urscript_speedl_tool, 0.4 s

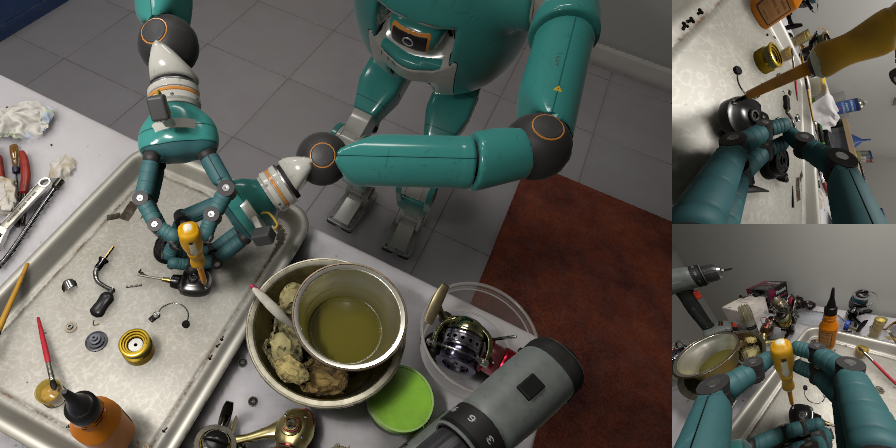R -120 480 323, 20 36 -91, -98 10 -18, 17, tips 0 -18 145, 12 15 146, -12 16 146. L -158 593 359, -80 37 -47, -50 -85 19, 0, tips 0 7 145, 12 -1 145, -12 -1 146. Camera 1375, 8 81 58, 100 -9 0

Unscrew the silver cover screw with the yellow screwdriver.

speedl(in_tool([0.003, 0.001, -0.002, 0.70, -0.06, -0.26]), a=5) # right
rq_move(252) # right
set_thumb([0.000, 0.000, 0.000]) # right
set_index([0.000, 0.000, 0.000]) # right
set_middle([0.000, 0.000, 0.000]) # right
speedl(in_tool([0.000, 0.000, 0.000, 0.00, 0.00, 0.00]), a=5) # left
rq_move(255) # left
set_thumb([0.000, 0.000, 0.000]) # left
set_index([0.000, 0.000, 0.000]) # left
set_middle([0.000, 0.000, 0.000]) # left
